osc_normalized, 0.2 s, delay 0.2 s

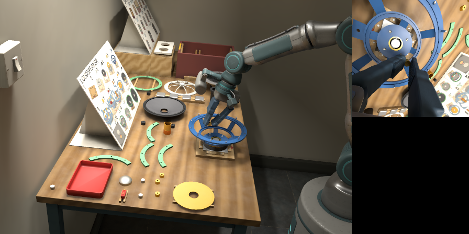R 549 -8 98, 27 16 -95, 82 48 31, 13. Base. Camera 185 1121 762, 35 -80 -49, -90 -44 8

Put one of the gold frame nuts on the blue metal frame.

[-0.002, 0.003, -0.001, -0.001, -0.003, 0.004, 0.80, 0.000, 0.000, 0.000]
